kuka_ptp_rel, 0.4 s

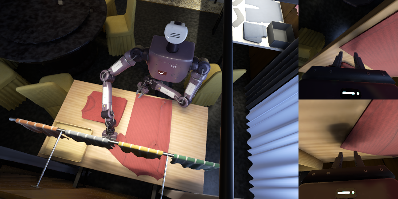R joints 34 47 -52 73 -26 -28 75, 640 -333 842, 62 1 -79, -1 100 0, 35. L joints 31 -5 -115 95 -1 -77 77, 141 -216 835, 36 -35 -86, 70 71 0, 35. Torso joints 821. Base. Camera 881 -11 2265, -45 -6 -89, -22 98 4

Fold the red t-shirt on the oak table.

R: PTP_REL {A1 -0.06, A2 -1.29, A3 -0.56, A4 -2.36, A5 1.41, A6 0.97, A7 -1.28}
L: PTP_REL {A1 0.06, A2 -0.29, A3 -0.96, A4 -1.40, A5 0.59, A6 1.17, A7 0.39}
